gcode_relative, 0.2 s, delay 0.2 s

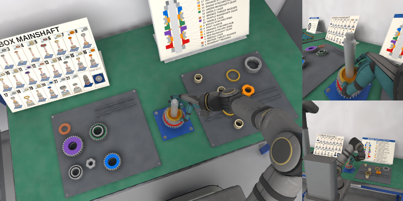R 478 12 91, -18 66 -73, 97 26 0, 40, tips 13 4 97, 13 76 98, 5 37 62. Base. Camera 151 165 983, 41 -9 -91, -31 -95 -5

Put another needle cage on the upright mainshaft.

G91 G1 X9.2 Y-45.0 Z-1.8 A-0.6 B0.1 C-2.5 S29.6
M100 (thumb) 0.2 2.0 -0.2
M100 (index) 0.1 -1.1 -0.2
